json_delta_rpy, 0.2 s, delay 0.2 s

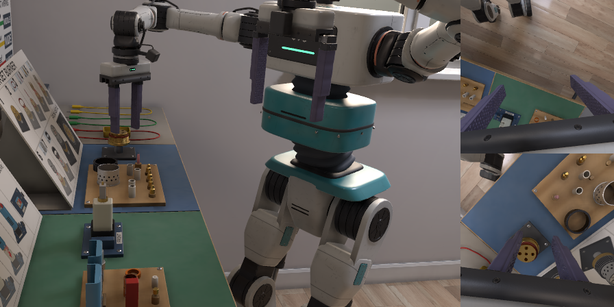R 421 -320 946, 0 0 -100, 99 16 0, 57. L 439 221 1124, 0 0 -100, 0 100 0, 128. Base. Camera 1123 788 1323, -67 -68 -32, -73 68 8

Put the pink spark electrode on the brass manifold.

{"right": {"position": {"x": 6.1, "y": 30.2, "z": -10.5}}}
